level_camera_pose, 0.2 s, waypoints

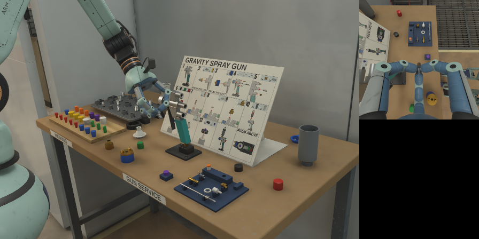R -84 319 907, 44 76 -48, -90 32 -31, 10, tips 0 -13 131, 11 6 132, -12 6 132. Base. Camera 1268, -2 35 94, 100 7 0
R479580477544576452410532469010t500500500i500500500m500500500 B500500500

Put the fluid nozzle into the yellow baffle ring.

R470577487553560440420513442000t500510492i483492487m516492487
